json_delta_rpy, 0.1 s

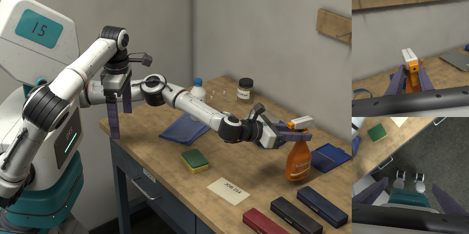R 305 25 1183, 0 0 -100, 0 -100 0, 128. L 837 202 1073, 86 43 -26, 45 -89 0, 32. Camera 692 -1199 1981, -16 84 -53, 99 17 -2

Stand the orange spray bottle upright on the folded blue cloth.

{"left": {"position": {"x": 0.4, "y": 0.0, "z": 8.1}, "grip": 0.20}}
